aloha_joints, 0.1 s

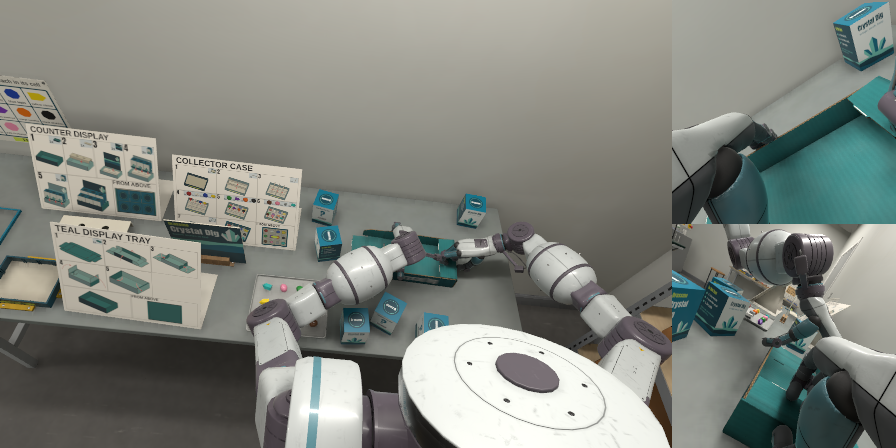R joints 61 48 -72 70 132 -63 -92, 658 -245 48, -5 34 -94, 4 94 34, 19, tips 25 30 134, 25 86 135, 8 54 93. L joints 47 16 -59 92 8 -78 59, 694 -67 40, 2 -1 -100, -100 -1 -2, 119, tips 20 45 129, 32 -152 142, 6 -152 150. Torso joints 559. Base. Camera -90 224 1269, 58 -4 -81, 6 -99 9
[0.825, 0.276, -1.024, 1.598, 0.148, -1.361, 1.024, 1.00, 0.020, 0.045, 0.129, 0.032, -0.152, 0.142, 0.006, -0.152, 0.150, 1.063, 0.845, -1.254, 1.226, 2.297, -1.107, -1.602, 0.16, 0.025, 0.030, 0.134, 0.025, 0.086, 0.135, 0.008, 0.054, 0.093, 0.559, 0.000, 0.000, 0.000]

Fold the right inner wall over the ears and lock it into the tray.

[0.822, 0.275, -1.030, 1.589, 0.129, -1.349, 1.033, 1.00, 0.022, 0.041, 0.134, 0.032, -0.148, 0.145, 0.006, -0.152, 0.150, 1.174, 0.844, -1.388, 1.315, 2.085, -1.027, -1.388, 0.16, 0.024, 0.031, 0.134, 0.025, 0.088, 0.136, 0.008, 0.054, 0.092, 0.558, 0.000, 0.000, 0.000]
